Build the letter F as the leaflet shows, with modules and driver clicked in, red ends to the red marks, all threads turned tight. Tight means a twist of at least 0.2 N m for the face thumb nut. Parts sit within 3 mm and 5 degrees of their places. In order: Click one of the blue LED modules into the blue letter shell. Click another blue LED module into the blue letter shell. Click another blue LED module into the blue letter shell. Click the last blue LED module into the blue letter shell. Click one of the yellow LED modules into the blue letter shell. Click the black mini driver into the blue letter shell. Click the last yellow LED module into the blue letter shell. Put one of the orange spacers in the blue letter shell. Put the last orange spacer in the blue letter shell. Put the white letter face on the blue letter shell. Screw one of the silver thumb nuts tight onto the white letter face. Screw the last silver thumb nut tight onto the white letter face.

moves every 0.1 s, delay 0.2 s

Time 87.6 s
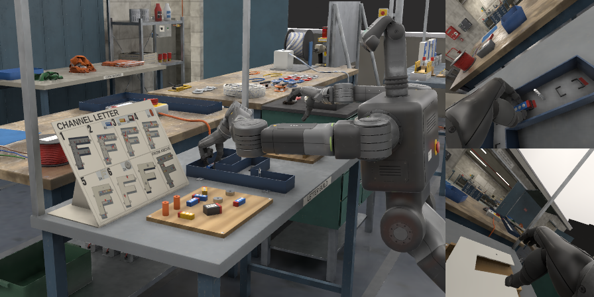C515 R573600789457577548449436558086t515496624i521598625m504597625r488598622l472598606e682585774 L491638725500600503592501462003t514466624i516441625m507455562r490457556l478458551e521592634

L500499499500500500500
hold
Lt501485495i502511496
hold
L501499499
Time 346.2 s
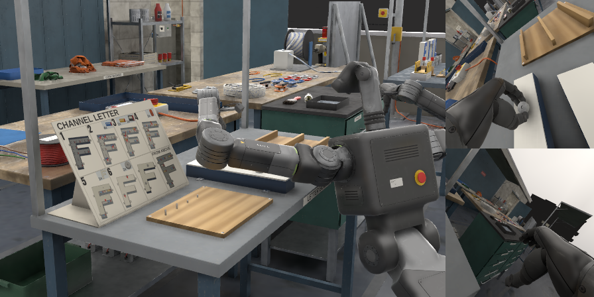C515 R661600814489576564487435575086t515496624i521598625m504597625r487598622l473594607e739617757 L498627738500600500471500404019t516472625i524438626m506438626r490457556l478458551e495601641

L500502498500561500500m499506498
L499502498500562500500e506493558
L499502498499561500500
L500502499499549500500e513485544
L500502499499534500500e517472529
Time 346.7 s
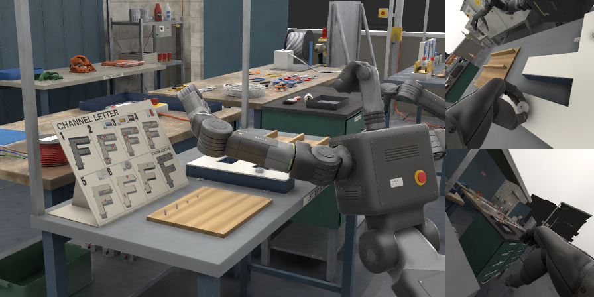C515 R661600814489576564487436575086t515496624i521598625m504597625r487598622l473594607e739617757 L498627737500600501401500488019t514471624i524438626m505438626r490457556l478458551e497597671

Re500500500 L500501498500526500500e521460522
L499502499500524500500e526459523
L499502499500523500500e529462525
L499501499500517501500e523473519
hold
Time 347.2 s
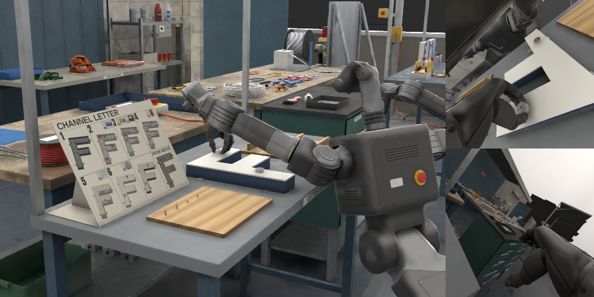C515 R661600814489576564487436575086t515496624i521598625m504597625r487598622l473594607e739617757 L499627737501600500410500544019t514472625i523439626m505439626r490457556l478458551e508579683

hold
L498501499500501500500
L499501499t503484496m501504498
hold
L499501499500499500500t502490498i499508498m500503499
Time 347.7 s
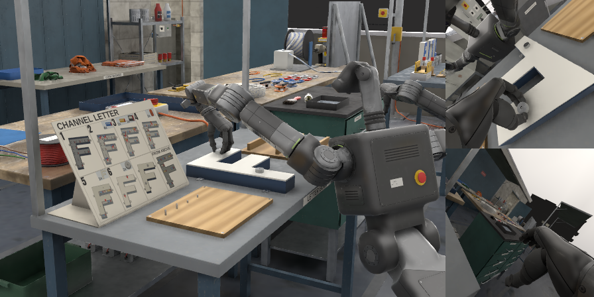C515 R661600814489576564487436575086t515496624i521598625m504597625r487598622l473594607e739616757 L499627737500600500416500554019t514472625i523439626m505438626r490457556l478458551e511576685

L499501499500498500500t500497499i500502499m499501500
L499500499500494500500t500501500i500499500m499500500e495505496
L499500499501484500500t500501500i499499500m500499500e488510487
L499501499501471500500t500502500i499498500m500498500e481516475
L499501499500455500500t500503500i500498500m500498500e475522461
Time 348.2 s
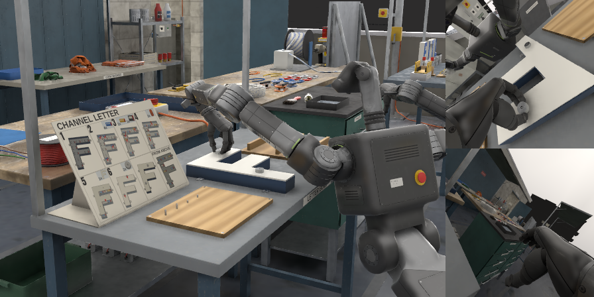C515 R661600815489576564487436575086t515496624i521598625m504597625r487598622l473594607e739616757 L499627737500600500412500548022t514474625i524437626m505437626r490457556l478458551e509578683

L499499499500444500500t500505500i500493499m500493499r500501502l500501501e473528447
L500499498501438499500t501502500r500504504l501503503e474534441
L500498498501438499500t501500500m501496500r500501505l501502505e483529441
L500498499501437500500i500500501m501500500r500501503
L500497499501439500500t501499500i500501500r500500502l500500502
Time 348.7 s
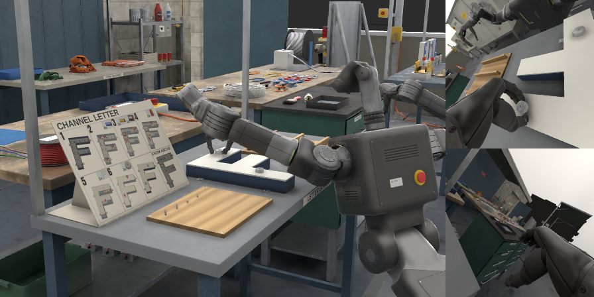C515 R661600814489576564487435575086t515496624i521598625m504597625r487598622l473594607e739616757 L498628737499600499404499473032t514478625i524430625m505430625r490459558l478460552e498588663

L501498499501444500500r500500502l500499503
L501499499501449500500r500500502l500500504
L502499500501452500500r500500502l500500502e502506480
L501499500500453500500r500500502l501500501e499509491
L501499499500451500500r500500502e497509502
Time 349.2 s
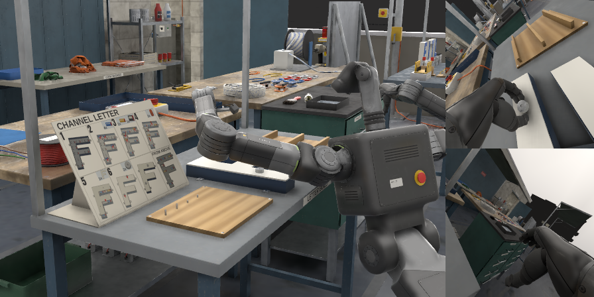C515 R661600814489576564487435575086t515496624i521598625m504597625r487598622l473594607e739617757 L498628737500600500474499403031t515476624i524430625m506430625r490459563l478461558e497595639

L500500499500449500500r500500502
L500499500501446500500e497496521
L500498500500444500500
L500499500500440500500
L501499500500438500500e509467549
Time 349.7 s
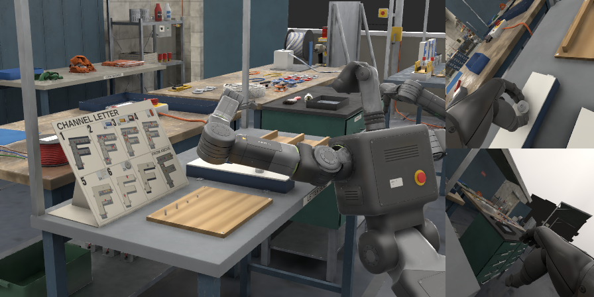C515 R661600814489576564487435575086t515496624i521598625m504597625r487598622l473594607e739617757 L498628737500600500566500425031t515476624i524430625m506430625r490459566l479461559e496595645

L501499499499436500500
L500498499499437500500e519466552
L500499499499438500500e524466549
L500498498499437500500e527469546
L501499498499437500500e529473543
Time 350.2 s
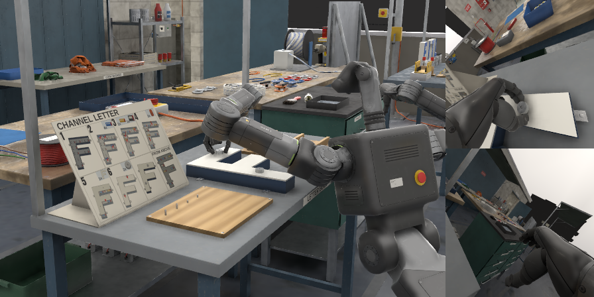C515 R661600815489576564487436575086t515496624i521598625m504597625r487598622l473594607e739617757 L498628737501600501599499514031t515476624i524430625m506430625r490459566l479461559e501583665

L500499499500438500500e532475539
L500498499500438500500e532480536
L500498499500455500500e521490525
L500498499500479500500
hold
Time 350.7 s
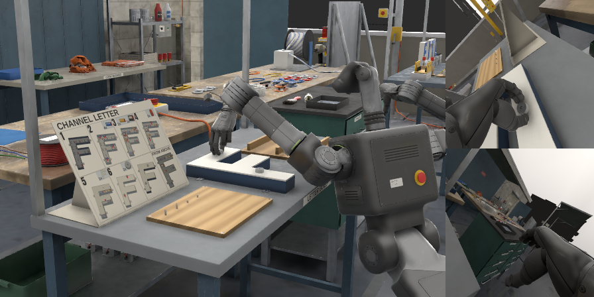C515 R661600815489576564487436575086t515496624i521598625m504597625r487598622l473594607e738617757 L498628737500600500522500598031t515476624i524430625m506430625r490459566l479461559e518568687

hold
hold
hold
hold
hold
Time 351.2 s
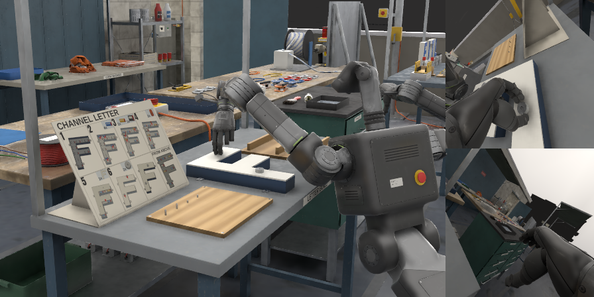C515 R661600815489576564487436575086t515496624i521598625m504597625r487598622l473594607e739616757 L498627737500600500513500599031t515476624i524430625m506430625r490459566l479461559e518568688

L500500499
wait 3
L500499498500501500500t500496500i500503500m500504500
L500499498500503500500t500495500i500504500m500505500
L500499499500504500500t500495500i500504500m500505500
L500499499500504500500t500500499i500504500m500505500
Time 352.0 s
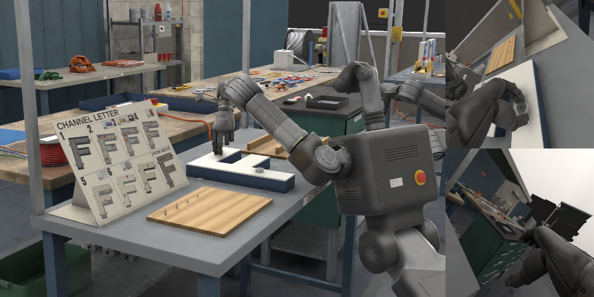C515 R661600815489576564487436575086t515496624i521598625m504597625r487598622l473594607e739616757 L498628737500600500514500599027t515474625i524432625m506432625r490459566l479461559e518568688

L500499498500504500500t500501500i500504500m500505500
L500499498501505500500i500504500m500500499
L500499499501511500500i500505500m500499499
L500500499500520500500t500496499i500501500m500503499
L500500499500537500500t501490498i499503499m500506499r500500499l500500499
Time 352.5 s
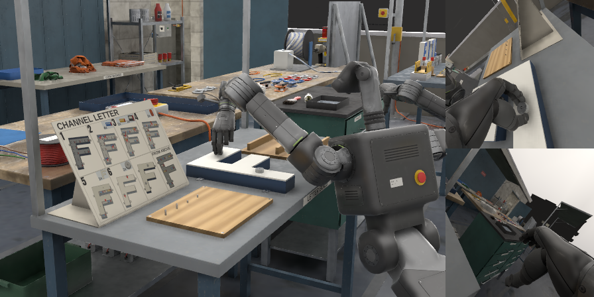C515 R661600814489576564487436575086t515496624i521598625m504597625r487598622l473594607e739616757 L498628737500600500523500597024t515475625i524437626m506436625r490459566l479461559e518568686

L500500499500553500500i499504498m500506499r500500497l500500497e485501469
L500499499500560500500t500490498i499505498e475512460
L499499499500561500500t499489497i499507498m500506498r500500497l501500497e470522456
L499499499500562500500t498488497i499508498r500500497e468532451
L500499499501562500500t498486496m499507497l501499498e470540450
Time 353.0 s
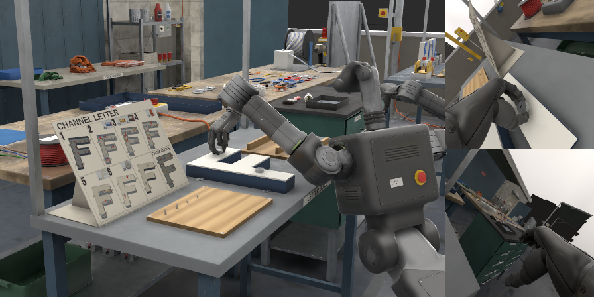C515 R661600814489576564487436575086t515496624i521598625m504597625r487598622l473594607e739616756 L499628737500600500580500560020t517472624i524437625m506438625r490460563l479461557e512568675

L500499499501563500500t499486496i499508497m499508497r500500497l500500498e473548450
L500499499500561500500l500500498
L500499499500560500500r500499497l500500498
L501499499500558500500
L501499498500556500500
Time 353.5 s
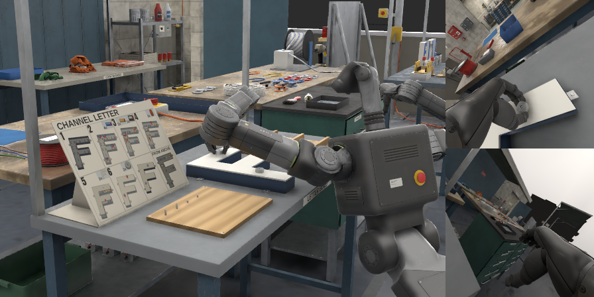C515 R661600814489576564487436575086t515496624i521598625m504597625r487598622l473594607e739617757 L498628737500600500584500445019t516472624i524437625m506439625r490460559l479460553e497592646

L500499499500553499500t499487496m500508496r499499499l500499499
L500499499500551499500e499510493
L500499499500551499500
L500499499500550499500t498487497r500499499l500499499e498499512
L500499499500552499500
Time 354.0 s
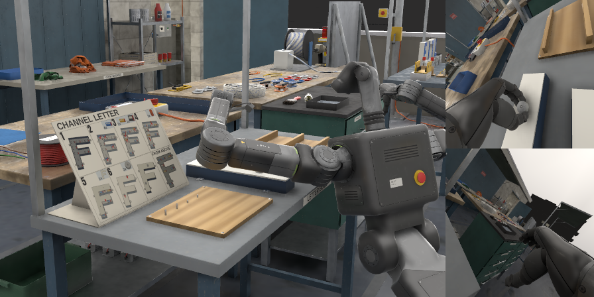C515 R661600814489576564487436575086t515496624i521598625m504597625r487598622l473594607e739617757 L498628737499600500502500400019t516471624i524437625m506438625r490458557l478459551e496601639

L501498499500555499500
L500499499499559499500e498494547
L500499499499561499500
L501498499499563499500e505491561
L501499498499562499500
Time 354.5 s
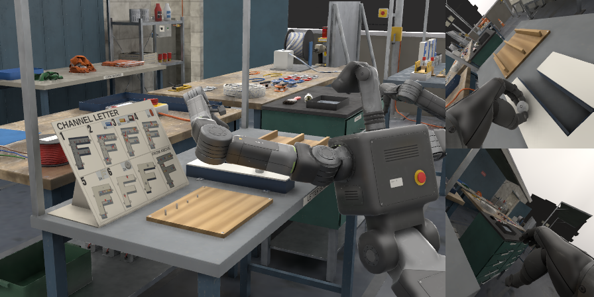C515 R661600814489576564487436575086t515496624i521598625m504597625r487598622l473594607e739617757 L498628737498600501418499442019t515470624i524436625m506437625r490457556l478458551e495599657

L501499499498552499500e513489550
Re501498500 L501499499498536499500t499489496m500510496e515476534
L501499499499527500500t499490497i499507499m500509497e520463525
L500499499500524500500t499492498i499505499m500507498e525459521
L500499499500523500500t499490498i499504499e528461524
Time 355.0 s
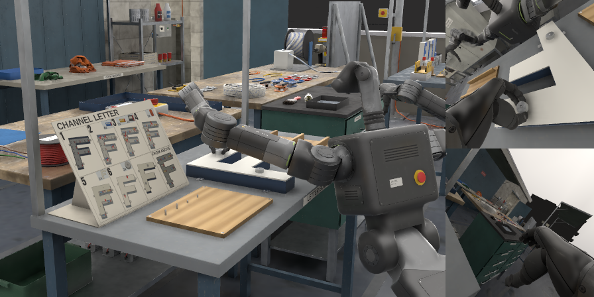C515 R661600814489576564487436575086t515496624i521598625m504597625r487598622l473594607e739616757 L499628737500600500403500526019t514472624i524438625m506438625r490457556l478458551e501589678

L499498499500519500500e526470521
L499498499500510501500
hold
Lt499489497i499506498m500507496
Lt500487496m500508496
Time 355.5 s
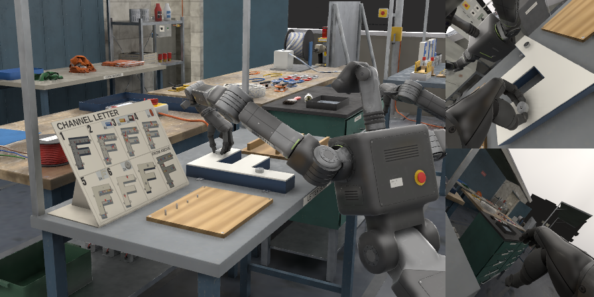C515 R661600815489576564487436575086t515496624i521598625m504597625r487598622l473594607e739617757 L499628737500600500415500553019t515472625i524437625m506438626r490457556l478458551e510577685

Lt500489497m500507497
L500499498500499500500t500496499i500502499m500503499
L500499498500496500500t500501500i500499500m500500501
L500499499500487500500t500501500m500499500e491509490
L500499499501476500500t500502500i500498500m500498500e483514482
L499500498501460500500t500502500i500497500m500498500e476520466
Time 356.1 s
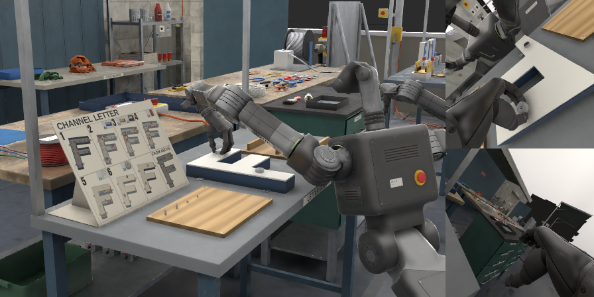C515 R661600815489576564487436575086t515496624i521598625m504597625r487598622l473594607e739617757 L499628737500600500413500550022t515474624i524436625m506437626r490457556l478458551e509578683

L499500498500446500500t500504500i500495500m500494500r500500501l500500501e473527450
L499499498500439499500t500502500m500494500r500500503l500502504e474533442
L500499499501437499500m501494500r500501503l501503504e480533440
L500498499501438500500t501499500m501496500r500502507l500501504
L500498499501439500500m501498500l500500503
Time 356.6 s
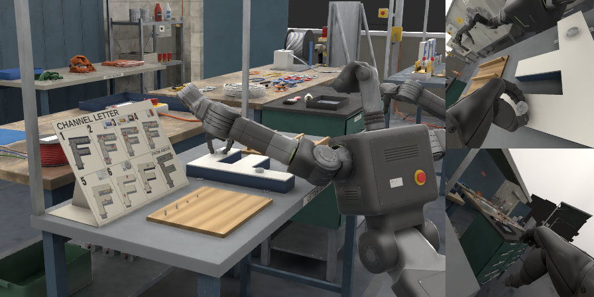C515 R661600814489576564487436575086t515496624i521598625m504597625r487598622l473594607e739617757 L498628737500600499405499468031t514477624i524431625m506431626r490458558l478460553e497591658

L501498499501443500500m500501500r500500504l500500503
L501499499501447500500r500500502e504503466
L501499500501452500500r500500502l501500502e503504478
Re501499499 L501499500500453500500m500501500e499510489
L501500499500452499500
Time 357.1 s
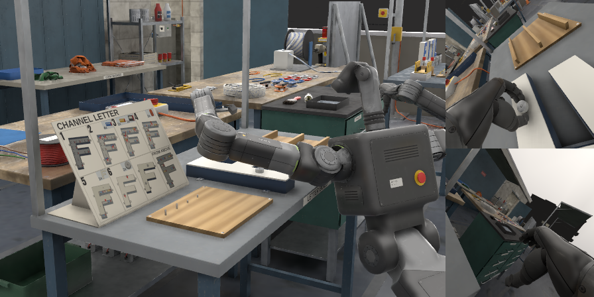C515 R661600814489576564487435575086t515496624i521598625m504597625r487598622l473594607e738617757 L498628737499600500478500403031t515476624i524431625m506430625r490459565l478461558e497595638

L500499499500450500500l500500501e498501508
L501498499500447500500e497497519
L501499500500444500500
L500499500500441500500
L500499500500438500500e508468547
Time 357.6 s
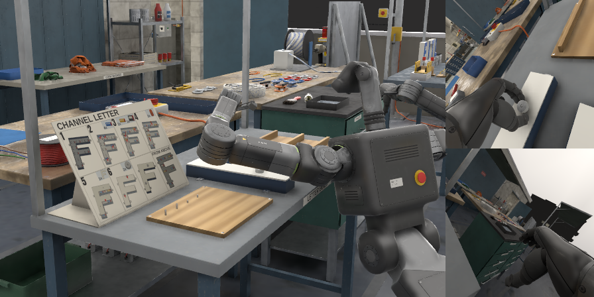C515 R661600814489576564487436575086t515496624i521598625m504597625r487598622l473594607e738617757 L498628737500600500553499415031t515476624i524431625m506430625r490459566l479461559e496597640

L500499499500437500500e513465551
L500498499499437501500e516469553
L501498498499437500500e521470552
L501500498499437499500e525472549
L500499499499437500500e528474544
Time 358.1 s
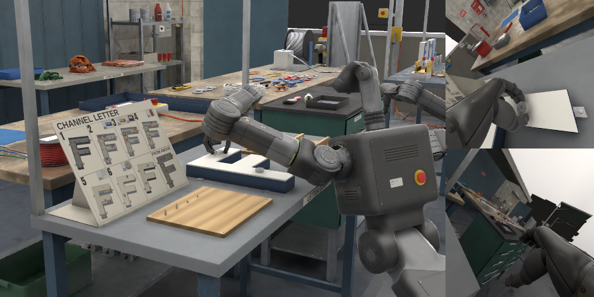C515 R661600814489576564487435575086t515496624i521598625m504597625r487598622l473594607e739617757 L498628737500600501598500518031t515476624i524431625m506430625r490459566l478461560e503580668

L500498499499437500500e531475542
L501498499499437500500e531480539
L500498499500449500500e524487528
L500499499501473500500
hold
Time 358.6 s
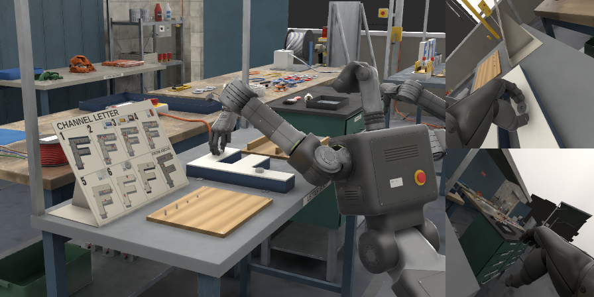C515 R661600815489576564487436575086t515496624i521598625m504597625r487598622l473594607e739617757 L499628737500600500527500596031t515476624i524431625m507430625r490459566l478461560e517569687

hold
hold
L500500499500502500500t500498500i500502500m500502500
L500500499500503500500t500495500i500505500m500505500
L500499499500504500500t500495500m500505500
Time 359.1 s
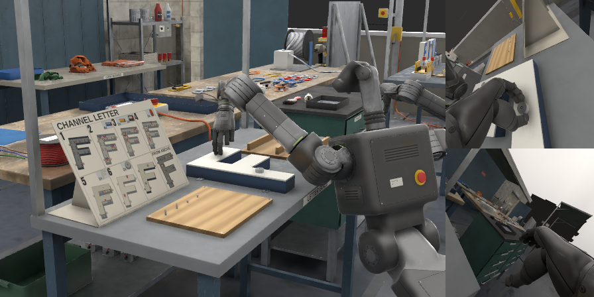C515 R661600814489576564487436575086t515496624i521598625m504597625r487598622l473594607e739616757 L499628737500600501513499599031t515476624i524431625m507430625r490459566l478461560e517568687

L500499499500504500500t499500500i500505500m500505500
L500499498500504500500t500501500i500505500m500505500
L500499498500506500500i500505500m500505500
L500499499500512500500t500492498i499502499m500502499
L500499499500520500500t501485497i499503499m500503498r500500497l500500498e501495493
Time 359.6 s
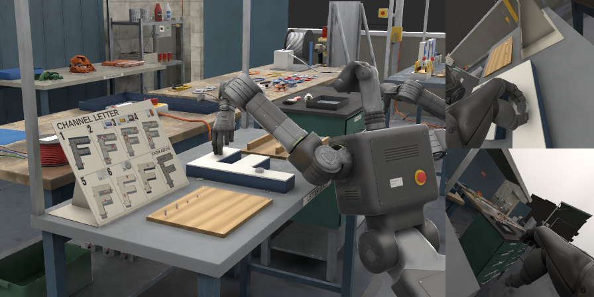C515 R661600814489576564487436575086t515496624i521598625m504597625r487598622l473594607e739616757 L499628737500600500520500598022t515475625i524437626m507437626r490459566l478461560e517568687

L499500499500537500500t501481495i498506498m499505497l501500497
L499500498500553500500r500500497e485501468
L499499498500561500500i499509497m500508497r500500497l501499498e473514459
L499499498500561500500t500484495r500500497l501500498e468525456
L500499499500562500500m500507497r500500497l500500498e468532453
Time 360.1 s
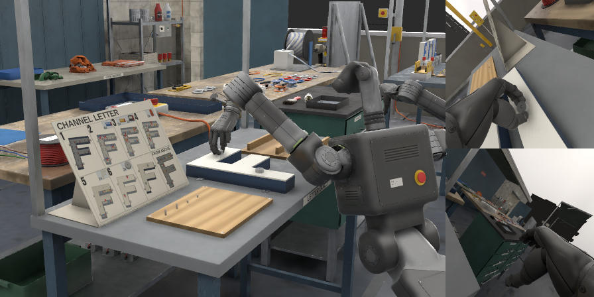C515 R661600815489576564487436575086t515496624i521598625m504597625r487598622l473594607e738617757 L499628737500600500573500568019t516471624i523437626m506438625r490459563l479460557e512568675

L500499499501562500500e469541450
L500499499500562500500r500499497l500500498e474545451
L500499499500561500500
L500499499500560500500r500499498l500499498
L500499498500558500500
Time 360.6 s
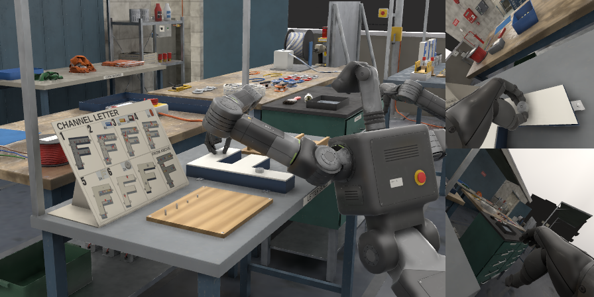C515 R661600814489576564487436575086t515496624i521598625m504597625r487598622l473594607e739617757 L498628737500600500597500475019t516471624i524437625m506438625r490459559l479460554e500584655

L500499498500556500500r499499498l500499499
L500499499500554499500
L500499499500552499500
L500499499500551499500e499503503
L500499499500550499500
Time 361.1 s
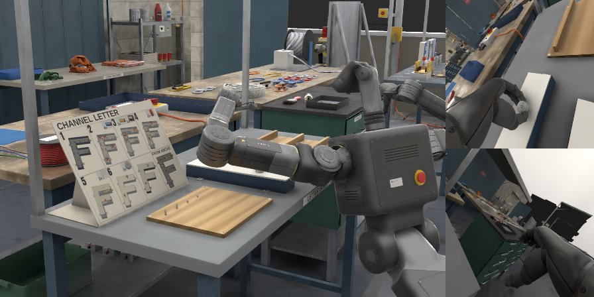C515 R661600814489576564487436575086t515496624i521598625m504597625r487598622l473594607e739617757 L498628737499600499520500402019t516471624i525437625m506437625r490458556l478459552e496601638

L500499499500552499500
L501499499500555499500e497494534
L501499499499558499500
L501499499499561499500
L501499499499563499500e504493563
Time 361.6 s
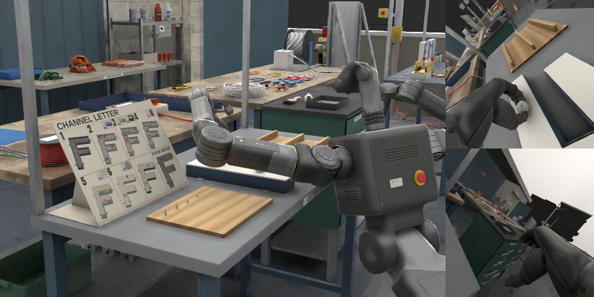C515 R661600815489576564487436575086t515496624i521598625m504597625r487598622l473594607e738617757 L498628737499600501441500419019t516470624i525436626m506437625r490458556l478459552e495600646

L501499499499562499500
L501499499499552500500e512489550
Re499501502 L501499499499537500500e515476533
L501499498500527500500e519463524
Re501498499 L501499498500525500500e525458522
